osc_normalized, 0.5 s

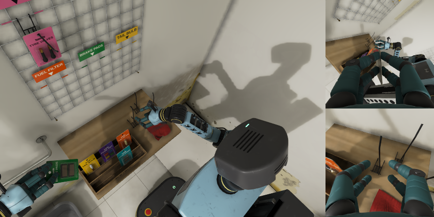R 484 -60 894, 64 32 -70, 40 -91 -5, 36, tips 19 -26 132, 19 26 131, -19 26 131, -19 -27 131. L 424 363 1129, 22 -92 -34, -57 -40 72, 0, tips 19 6 130, 19 -6 130, -19 -6 130, -19 6 130. Base. Camera 148 285 1818, 29 -42 -86, -66 -73 14

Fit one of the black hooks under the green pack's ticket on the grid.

[0.039, 0.017, -0.037, 0.000, 0.000, 0.000, 0.51, 0.000, 0.043, 0.000, 0.000, -0.035, 0.000, 0.000, -0.039, -0.001, 0.000, 0.037, -0.003, 0.000, 0.000, 0.000, 0.000, 0.000, 0.000, 1.00, 0.000, 0.000, 0.000, 0.000, 0.000, 0.000, 0.000, 0.000, 0.000, 0.000, 0.000, 0.000, 0.000, 0.000, 0.000]
